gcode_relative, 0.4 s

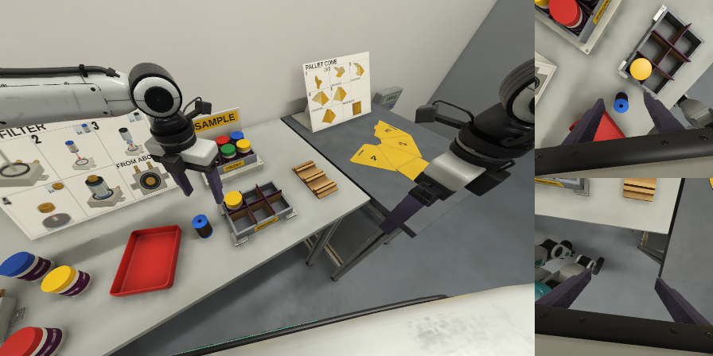R 290 -349 179, 0 0 -100, 32 -95 0, 128. L 445 98 147, 1 0 -100, -45 -90 0, 78. Base. Camera 147 -14 516, 65 -12 -75, -18 -98 0

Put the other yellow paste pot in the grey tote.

T1 G91 G1 X0.0 Y0.0 Z0.0 A0.0 B0.0 C0.0 S128.0
T2 G91 G1 X-38.3 Y109.3 Z0.5
